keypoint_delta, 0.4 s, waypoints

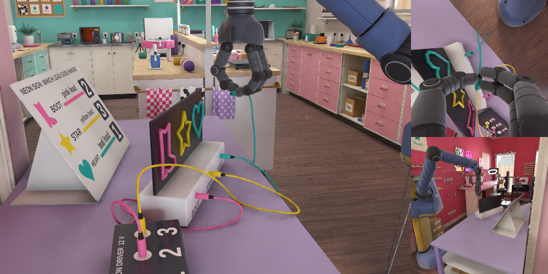R 78 174 901, 0 100 2, 79 1 -62, 1, tips 0 -14 158, 15 9 160, -15 11 161. Base. Camera 391, 0 30 95, 100 1 0

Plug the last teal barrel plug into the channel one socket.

R489496409500501487499501508t500516490i500486492m500485491 B500500500
